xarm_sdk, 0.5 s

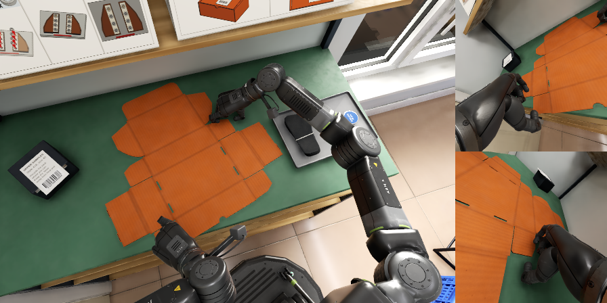R 654 -222 850, 6 12 -99, 40 91 14, 29, tips 16 16 107, 16 78 108, 6 43 74, -10 40 66, -22 39 60. L 423 103 943, 13 3 -99, -97 -21 -14, 29, tips 16 -16 107, 16 -78 108, 6 -44 74, -10 -40 66, -21 -39 59. Base. Camera 308 65 1652, 29 -26 -92, -61 -79 3
right.set_servo_cartesian([654.3, -221.9, 850.3, 172.2, 0.4, 156.0])
right.set_gripper_position(261)
right.move_thumb(15.8, 16.0, 106.8)
right.move_index(15.9, 77.6, 107.7)
right.move_middle(6.0, 43.3, 74.4)
right.move_ring(-9.8, 40.3, 66.1)
right.move_little(-21.5, 39.2, 59.6)
left.set_servo_cartesian([423.3, 103.1, 943.5, -172.2, 0.1, -77.8])
left.set_gripper_position(259)
left.move_thumb(16.0, -16.3, 106.8)
left.move_index(15.9, -77.6, 107.7)
left.move_middle(6.1, -43.6, 74.2)
left.move_ring(-9.6, -40.2, 66.0)
left.move_little(-21.5, -39.0, 59.5)
base.move(0.0, 0.0, 0.0)

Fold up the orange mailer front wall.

right.set_servo_cartesian([653.2, -205.5, 847.1, 172.1, 0.2, 156.0])
right.set_gripper_position(273)
right.move_thumb(16.3, 12.8, 105.5)
right.move_index(15.7, 77.7, 107.8)
right.move_middle(6.0, 43.3, 74.5)
right.move_ring(-9.9, 40.7, 65.3)
right.move_little(-21.4, 39.3, 59.6)
left.set_servo_cartesian([423.5, 102.6, 943.6, -172.2, 0.2, -77.8])
left.set_gripper_position(256)
left.move_thumb(16.1, -16.1, 107.3)
left.move_index(15.7, -77.8, 107.7)
left.move_middle(6.0, -43.5, 73.5)
left.move_ring(-9.7, -40.3, 65.4)
left.move_little(-20.7, -38.7, 59.3)
